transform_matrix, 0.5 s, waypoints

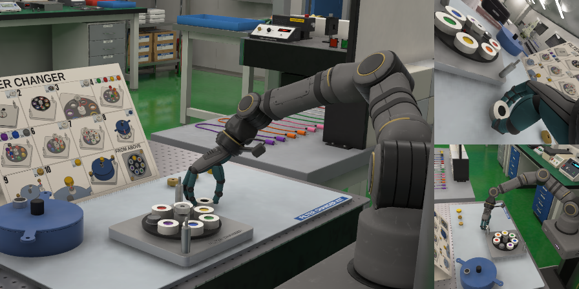R 555 -131 30, 0 0 -100, 64 77 0, 34, tips 13 15 105, 20 62 106, 5 62 106. Base. Camera -357 995 537, 60 -76 -26, -78 -63 4
matrix: -0.768 0.640 0.003 0.555 0.640 0.768 -0.005 -0.131 -0.005 -0.002 -1.000 0.030; gripper: 0.034; thumb: 0.013 0.015 0.105; index: 0.020 0.062 0.106; middle: 0.005 0.062 0.106
base: 0.000 0.000 0.000

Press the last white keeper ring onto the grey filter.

matrix: -0.768 0.640 0.002 0.555 0.640 0.768 -0.005 -0.129 -0.005 -0.002 -1.000 0.045; gripper: 0.017; thumb: 0.014 0.028 0.102; index: 0.020 0.056 0.104; middle: 0.005 0.056 0.103
